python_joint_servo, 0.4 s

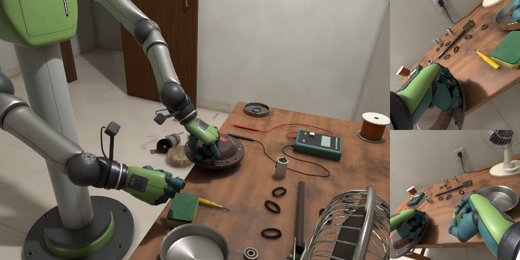R joints 45 17 -32 34 110 -40 -20, 731 -152 821, 8 86 -51, 100 -7 3, 5, tips 18 33 107, 18 61 108, 6 44 74, -10 40 66, -22 39 59. L joints 58 1 -79 40 21 -48 67, 720 17 765, 9 0 -100, -99 -9 -9, 4, tips 17 -32 106, 19 -58 109, 6 -43 68, -10 -41 61, -22 -41 55. Camera 1103 -649 1318, -47 73 -50, 84 54 1
right.servo_j([0.786, 0.302, -0.557, 0.590, 1.915, -0.700, -0.351])
right.gripper.move(0.005)
right.move_thumb(0.018, 0.033, 0.107)
right.move_index(0.018, 0.061, 0.108)
right.move_middle(0.006, 0.044, 0.074)
right.move_ring(-0.010, 0.040, 0.066)
right.move_little(-0.022, 0.039, 0.059)
left.servo_j([1.015, 0.015, -1.376, 0.702, 0.362, -0.839, 1.176])
left.gripper.move(0.004)
left.move_thumb(0.017, -0.032, 0.106)
left.move_index(0.019, -0.058, 0.109)
left.move_middle(0.006, -0.043, 0.068)
left.move_ring(-0.010, -0.041, 0.061)
left.move_little(-0.022, -0.041, 0.055)

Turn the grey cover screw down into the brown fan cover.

right.servo_j([0.786, 0.303, -0.558, 0.592, 1.913, -0.698, -0.348])
right.move_thumb(0.018, 0.032, 0.107)
left.servo_j([1.056, -0.213, -1.404, 0.366, 0.315, -1.014, 1.524])
left.gripper.move(0.001)
left.move_thumb(0.017, -0.033, 0.106)
left.move_index(0.019, -0.057, 0.108)
left.move_middle(0.006, -0.043, 0.075)
left.move_ring(-0.010, -0.041, 0.066)
left.move_little(-0.021, -0.039, 0.060)
